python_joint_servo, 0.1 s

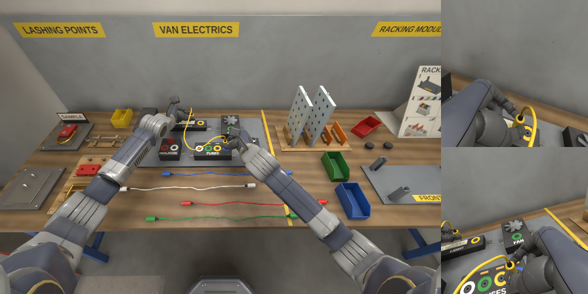R joints 35 34 -74 100 0 -56 97, 576 -21 106, 40 64 -66, 87 -49 5, 2, tips 15 36 125, 15 62 127, 7 45 63, -10 43 57, -22 42 51. L joints 28 51 -58 61 30 -32 75, 741 127 95, 43 -65 -62, -86 -51 -5, 3, tips 15 -34 125, 16 -60 126, 7 -45 63, -10 -43 57, -21 -42 52. Torso joints 555. Base. Head 0 49. Camera 112 0 613, 66 0 -75, 0 -100 0
right.servo_j([0.615, 0.587, -1.283, 1.737, 0.002, -0.970, 1.698])
right.gripper.move(0.002)
right.move_thumb(0.015, 0.036, 0.125)
right.move_index(0.015, 0.062, 0.127)
right.move_middle(0.007, 0.045, 0.063)
right.move_ring(-0.010, 0.043, 0.057)
right.move_little(-0.022, 0.042, 0.051)
left.servo_j([0.481, 0.893, -1.019, 1.063, 0.529, -0.551, 1.306])
left.gripper.move(0.003)
left.move_thumb(0.015, -0.034, 0.125)
left.move_index(0.016, -0.060, 0.126)
left.move_middle(0.007, -0.045, 0.063)
left.move_ring(-0.010, -0.043, 0.057)
left.move_little(-0.021, -0.042, 0.052)
torso.move(0.555)
base.move(0.000, 0.000, 0.000)
head.move(0.000, 0.848)

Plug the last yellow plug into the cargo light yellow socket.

right.servo_j([0.599, 0.594, -1.276, 1.726, 0.009, -0.977, 1.703])
right.gripper.move(0.000)
right.move_thumb(0.016, 0.047, 0.121)
right.move_index(0.017, 0.051, 0.124)
right.move_middle(0.006, 0.045, 0.063)
left.servo_j([0.472, 0.895, -1.017, 1.054, 0.526, -0.547, 1.309])
left.gripper.move(0.000)
left.move_thumb(0.016, -0.045, 0.122)
left.move_index(0.017, -0.051, 0.123)
left.move_ring(-0.010, -0.043, 0.056)
head.move(0.001, 0.848)
